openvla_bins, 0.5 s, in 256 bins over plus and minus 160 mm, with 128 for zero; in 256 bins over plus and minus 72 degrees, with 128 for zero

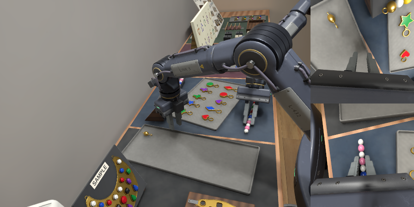R 344 64 909, -15 99 3, -87 -15 46, 15. L 72 73 890, 17 81 56, 79 -45 41, 23. Base. Camera 1440, -14 -84 -53

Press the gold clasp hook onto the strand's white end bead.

128 128 128 128 128 128 0 51 128 145 117 89 104 54 128 128 128
